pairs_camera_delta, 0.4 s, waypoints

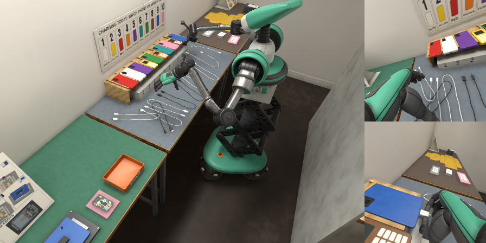R 42 -652 1901, -41 47 78, 51 -59 62, 3, tips 16 33 106, 18 59 108, 7 44 63, -10 42 56, -22 42 51. L -86 -193 1314, -5 56 83, 100 8 1, 96, tips 15 12 123, 21 -106 124, 4 -106 125, -13 -107 122, -28 -104 102. Base. Camera 1014, 6 -70 -72

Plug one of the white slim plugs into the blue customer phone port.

R: position x=+4 y=-3 z=-6 rotation rx=-0.1 ry=-0.3 rz=-0.5 grip=+11 thumb thumb_x=+1 thumb_y=-6 thumb_z=+1 index index_x=-1 index_y=+7 index_z=-1 middle middle_x=+0 middle_y=+0 middle_z=+6 ring ring_x=+0 ring_y=-1 ring_z=+4 little little_x=+0 little_y=-1 little_z=+3 | L: position x=+0 y=+0 z=+0 | base forward=+0 left=+0 turn_left=+0.0
